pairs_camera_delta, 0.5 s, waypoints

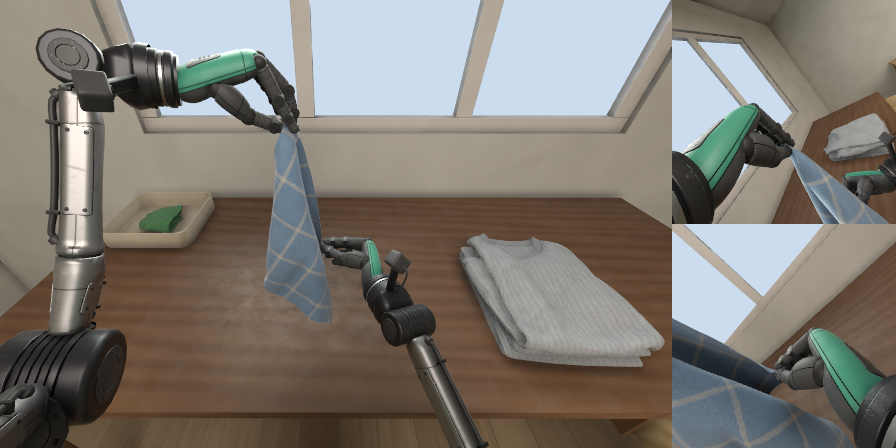R -16 44 563, -88 -20 43, 47 -53 71, 0, tips 14 38 126, 20 51 126, 4 51 126, -12 47 121, -28 49 109. L -65 -138 383, 63 46 63, -70 69 18, 0, tips 13 -40 124, 22 -48 125, 4 -49 126, -13 -47 121, -28 -48 109. Base. Head 0 32. Camera 1368, 0 -81 -59

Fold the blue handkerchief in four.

R: grip=+1 thumb thumb_x=+2 thumb_y=+20 thumb_z=-7 index index_x=-1 index_y=-10 index_z=-4 middle middle_x=+0 middle_y=-5 middle_z=-2 little little_x=+0 little_y=+0 little_z=+0 | L: position x=+0 y=+0 z=+0 thumb thumb_x=+3 thumb_y=-16 thumb_z=-6 index index_x=-2 index_y=+9 index_z=-4 middle middle_x=+0 middle_y=+6 middle_z=-3 ring ring_x=+0 ring_y=+0 ring_z=+0 little little_x=+0 little_y=+0 little_z=+0
